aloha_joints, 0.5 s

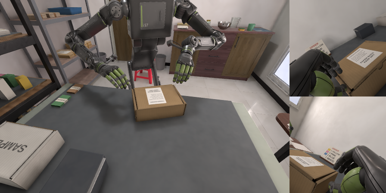R joints -5 62 -19 112 32 5 35, 480 -244 115, 57 49 -66, 66 20 72, 28, tips 15 25 124, 21 68 125, 3 68 125, -13 68 121, -28 71 110. L joints 49 37 -68 115 16 -48 60, 500 1 120, 30 -37 -88, -81 38 -44, 25, tips 16 -27 124, 21 -66 126, 4 -67 125, -12 -67 122, -27 -69 109. Torso joints 381. Base. Camera 996 -277 437, -77 19 -61, 24 97 -1
[0.856, 0.639, -1.193, 2.008, 0.275, -0.833, 1.054, 0.26, 0.016, -0.027, 0.124, 0.021, -0.066, 0.126, 0.004, -0.067, 0.125, -0.012, -0.067, 0.122, -0.027, -0.069, 0.109, -0.079, 1.088, -0.338, 1.960, 0.559, 0.084, 0.607, 0.29, 0.015, 0.025, 0.124, 0.021, 0.068, 0.125, 0.003, 0.068, 0.125, -0.013, 0.068, 0.121, -0.028, 0.071, 0.110, 0.381, 0.000, 0.000, 0.000]

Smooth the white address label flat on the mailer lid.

[0.402, 0.641, -0.943, 1.902, -0.307, -0.485, 1.335, 0.26, 0.015, -0.026, 0.124, 0.021, -0.067, 0.126, 0.004, -0.067, 0.125, -0.012, -0.067, 0.122, -0.027, -0.069, 0.109, -0.193, 0.810, -0.195, 1.958, 0.482, -0.161, 0.542, 0.29, 0.016, 0.026, 0.124, 0.021, 0.068, 0.125, 0.003, 0.068, 0.125, -0.013, 0.068, 0.121, -0.028, 0.070, 0.109, 0.381, 0.000, 0.000, 0.000]
